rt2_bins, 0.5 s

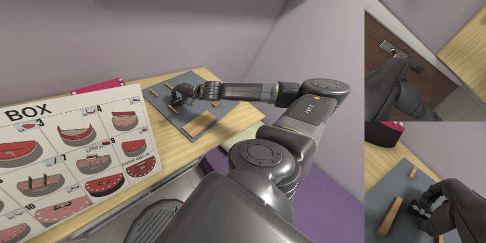R 455 -442 29, 30 -1 -95, 95 -5 31, 27, tips 15 26 124, 24 68 126, 6 68 126, -10 41 66, -21 39 59. L 658 377 281, -1 0 -100, -89 45 1, 96, tips 15 13 123, 23 -104 125, 6 -106 126, -10 -40 66, -21 -39 59. Base. Head -47 43. Camera 144 -61 455, 35 -54 -77, -72 -68 14

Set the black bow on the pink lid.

0 128 128 128 128 128 128 236 129 134 127 127 124 128 128 125 127 128 128 127 128 128 126 128 128 128 128 128 128 0 128 128 128 128 128 128 128 128 128 128 128 128 128 128 128 128 128 128 128 128
